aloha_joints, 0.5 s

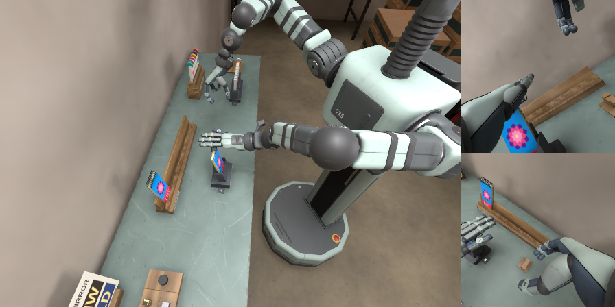R joints 161 70 34 122 71 -9 -3, 421 -324 218, -10 45 -89, 81 -48 -34, 50, tips 13 8 105, 20 70 105, 5 71 106, -8 33 55. L joints 106 -12 55 100 26 57 -9, 473 -195 112, 35 -44 -83, -82 28 -49, 25, tips 47 -87 62, 22 -120 81, 3 -129 86, -15 -124 79. Torso joints 767. Base. Camera 648 300 758, -24 -55 -80, -92 40 0
[1.842, -0.205, 0.960, 1.747, 0.457, 0.993, -0.155, 0.31, 0.047, -0.087, 0.062, 0.022, -0.120, 0.081, 0.003, -0.129, 0.086, -0.015, -0.124, 0.079, 2.812, 1.226, 0.592, 2.130, 1.233, -0.162, -0.059, 0.62, 0.013, 0.008, 0.105, 0.020, 0.070, 0.105, 0.005, 0.071, 0.106, -0.008, 0.033, 0.055, 0.767, 0.000, 0.000, 0.000]

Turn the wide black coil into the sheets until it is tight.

[1.851, -0.155, 1.044, 1.859, 0.592, 1.046, -0.092, 0.31, 0.047, -0.088, 0.063, 0.022, -0.120, 0.081, 0.003, -0.128, 0.087, -0.014, -0.121, 0.082, 2.814, 1.226, 0.593, 2.133, 1.235, -0.162, -0.057, 0.62, 0.013, 0.008, 0.105, 0.020, 0.070, 0.105, 0.005, 0.071, 0.106, -0.008, 0.033, 0.055, 0.767, 0.000, 0.000, 0.000]
